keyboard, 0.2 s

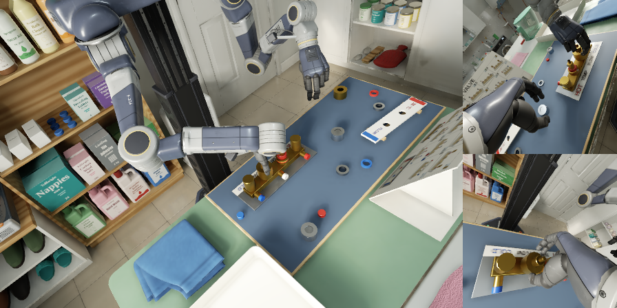R -53 683 590, 0 100 0, -23 0 97, 53, tips 15 13 125, 24 81 126, 6 81 125, -10 40 66, -21 39 60. L 126 592 786, 0 100 -1, -11 1 99, 38, tips 15 -20 124, 24 -73 125, 6 -74 125, -10 -41 66, -21 -39 59. Base. Camera 780, -16 71 68, 98 22 0

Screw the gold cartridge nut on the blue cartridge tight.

R> w1 q23 x1
